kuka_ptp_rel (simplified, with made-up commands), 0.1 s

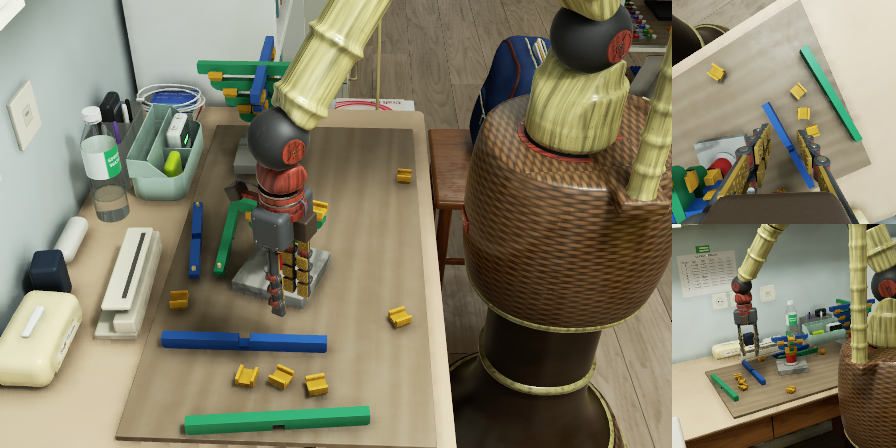R joints -31 23 34 85 -1 39 -119, 536 299 161, 0 -1 -100, 50 87 -1, 41. Torso joints 265. Camera 493 1158 955, -3 -79 -61, -100 4 0

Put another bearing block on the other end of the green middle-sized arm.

PTP_REL {A1 -0.56, A2 2.35, A3 0.04, A4 -1.86, A5 0.57, A6 -0.83, A7 0.75}
